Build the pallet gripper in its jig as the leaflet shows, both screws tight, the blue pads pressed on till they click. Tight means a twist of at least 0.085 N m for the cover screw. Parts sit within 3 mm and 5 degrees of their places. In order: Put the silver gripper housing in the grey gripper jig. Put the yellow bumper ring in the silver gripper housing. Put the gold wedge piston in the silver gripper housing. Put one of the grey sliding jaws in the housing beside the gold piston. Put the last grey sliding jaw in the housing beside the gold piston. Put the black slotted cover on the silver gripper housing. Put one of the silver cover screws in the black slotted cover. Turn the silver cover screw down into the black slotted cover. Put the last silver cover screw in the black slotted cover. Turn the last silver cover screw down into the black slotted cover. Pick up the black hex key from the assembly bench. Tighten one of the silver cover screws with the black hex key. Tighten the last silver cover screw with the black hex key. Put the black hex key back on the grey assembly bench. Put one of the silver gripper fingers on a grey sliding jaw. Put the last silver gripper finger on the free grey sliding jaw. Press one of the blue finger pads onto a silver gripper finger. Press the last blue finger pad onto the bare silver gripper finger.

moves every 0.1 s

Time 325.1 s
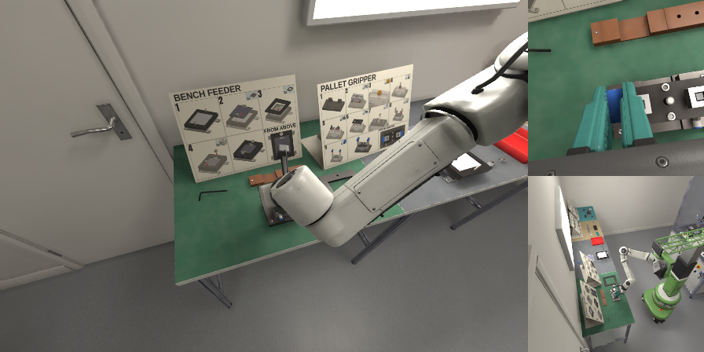C551 R507610329483580558596499529015e589520310 E478550

R501500501
R501498501
R500496501
R500495500
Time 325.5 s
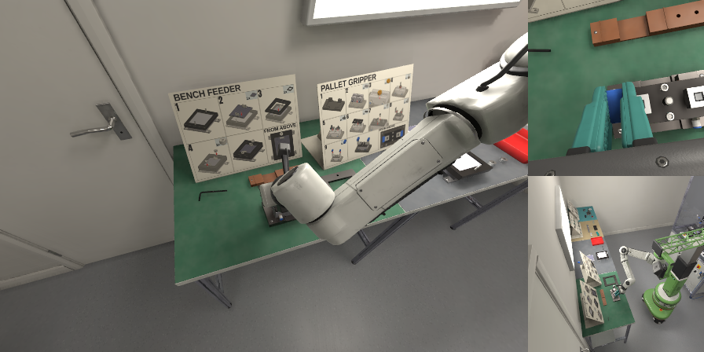C551 R508609330483580557596500529015e590519310 E478550

hold
R500499500
hold
hold
R500502500
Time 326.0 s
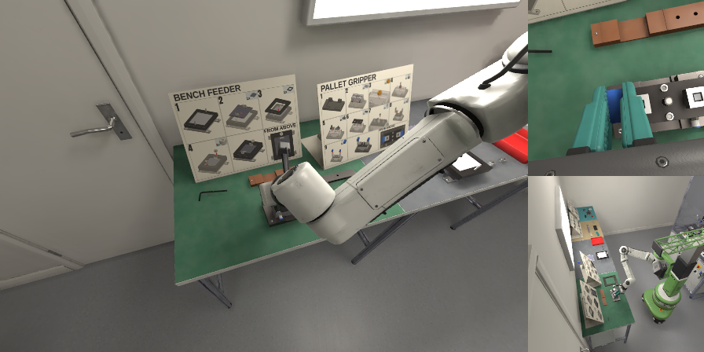C551 R508609330483580557596500529015e590519310 E478550

R500505500
R500507500
R500506500
hold
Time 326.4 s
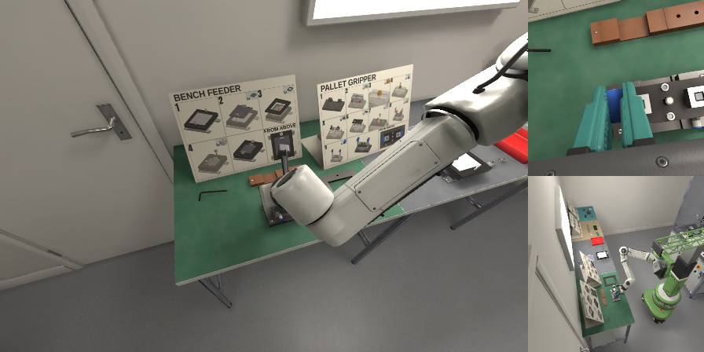C551 R508610330483580558596499529015e590520310 E478550

hold
R500504501
R500502501499501501515
R500501501499500501512
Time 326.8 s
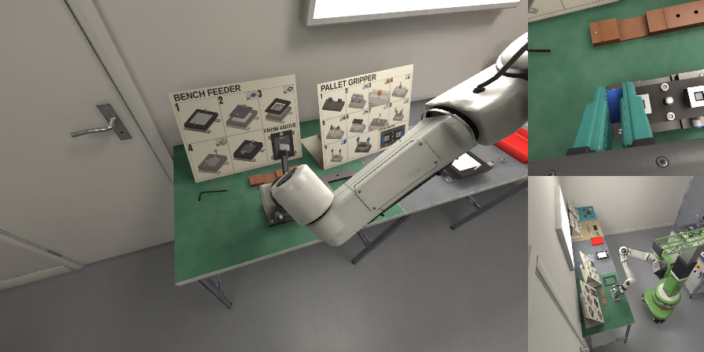C551 R508610330483580558596500529015e590520310 E478550

hold
R500501500500500500500
R500501500
hold
